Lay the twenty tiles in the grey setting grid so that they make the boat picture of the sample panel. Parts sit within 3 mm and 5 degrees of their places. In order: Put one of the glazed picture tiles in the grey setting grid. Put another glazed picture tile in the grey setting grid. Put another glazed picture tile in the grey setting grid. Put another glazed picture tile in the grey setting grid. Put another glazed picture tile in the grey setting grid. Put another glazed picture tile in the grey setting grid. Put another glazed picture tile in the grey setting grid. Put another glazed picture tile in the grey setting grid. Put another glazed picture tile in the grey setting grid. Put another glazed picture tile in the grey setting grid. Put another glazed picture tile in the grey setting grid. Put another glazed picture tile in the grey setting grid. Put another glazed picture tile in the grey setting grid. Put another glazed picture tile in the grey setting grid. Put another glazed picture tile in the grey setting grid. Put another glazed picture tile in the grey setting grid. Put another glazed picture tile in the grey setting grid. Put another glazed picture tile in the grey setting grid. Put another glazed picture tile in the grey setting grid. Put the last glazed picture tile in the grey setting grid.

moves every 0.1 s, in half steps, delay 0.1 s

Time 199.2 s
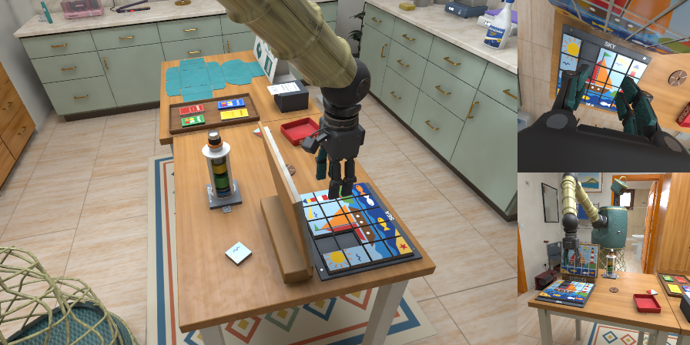C539 R533612390501600500472500596055e457484333

R452380493498490501500e439430458
R452386493498488501500e439438458
R451394494498486501500e443444461
R446418494498486501500
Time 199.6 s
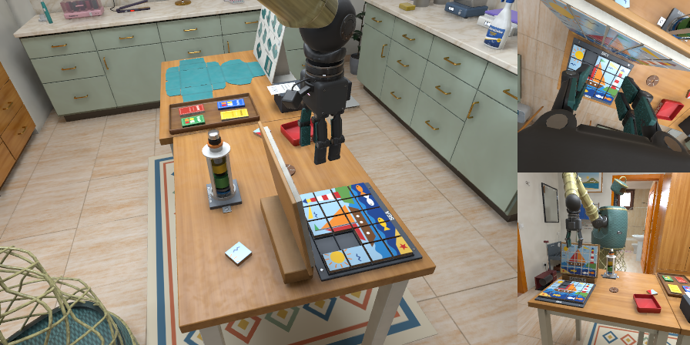C539 R524591389501600500465500594055e444469323

R438446493499484503500
R417474490499476503500
R396490484498468501500e452472445
R391498476500466500500e451478439
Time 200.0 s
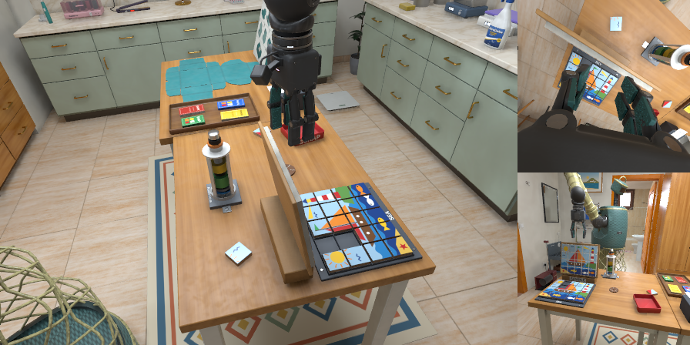C539 R506584386501600500449500586055e433462314

R399502470501470502500e456482443
R422518472499478503500e473490458
R448538479498486501500e493500478
R467572486498490501500e517514501
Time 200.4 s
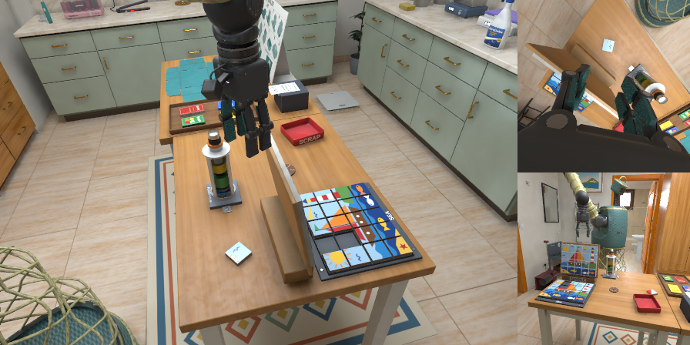C539 R489587380501600500435500576055e427459305

R476600489e536524519
R481618489501496502500
R482620488500496500500
R481624486500496500500e558536553
